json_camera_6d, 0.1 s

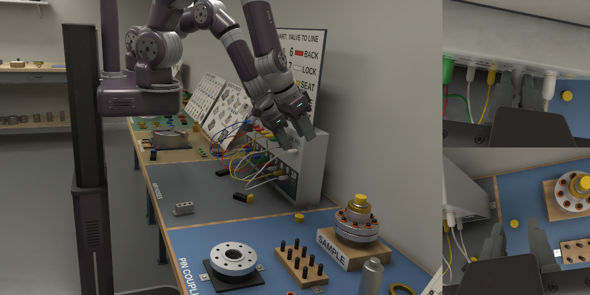R 230 -39 981, 49 75 44, 32 31 -89, 30. L 209 -11 1192, 46 78 43, 31 31 -90, 14. Base. Camera 550, 4 -95 -31
{"right": {"position": [0.230, -0.039, 0.981], "rotation": [0.811, -0.578, 0.086, 0.319, 0.314, -0.894], "gripper": 0.030}, "left": {"position": [0.209, -0.011, 1.192], "rotation": [0.831, -0.548, 0.092, 0.306, 0.313, -0.899], "gripper": 0.014}, "base": [0.000, 0.000, 0.000]}

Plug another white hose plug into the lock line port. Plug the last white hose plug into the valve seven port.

{"right": {"position": [0.231, -0.039, 0.982], "rotation": [0.813, -0.576, 0.087, 0.319, 0.314, -0.894], "gripper": 0.030}, "left": {"position": [0.219, -0.013, 1.195], "rotation": [0.823, -0.561, 0.088, 0.309, 0.312, -0.899], "gripper": 0.000}, "base": [0.000, 0.000, 0.000]}
